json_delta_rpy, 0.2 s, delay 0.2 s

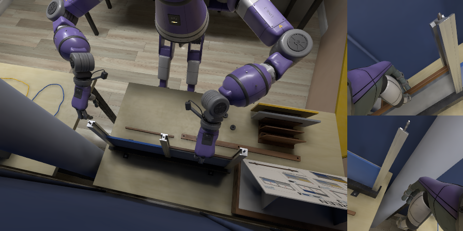R 484 -271 912, 0 1 -100, 98 -18 0, 42, tips 15 18 124, 23 75 126, 6 75 125, -10 40 66. L 572 211 935, 2 0 -100, -100 -3 -2, 5, tips 15 -36 124, 23 -56 125, 6 -57 124, -10 -38 59. Base. Camera 762 183 1657, -40 -13 -91, -22 97 -4

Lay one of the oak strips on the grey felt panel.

{"left": {"position": {"x": -0.3, "y": 0.3, "z": -0.6}, "grip": 0.00}}
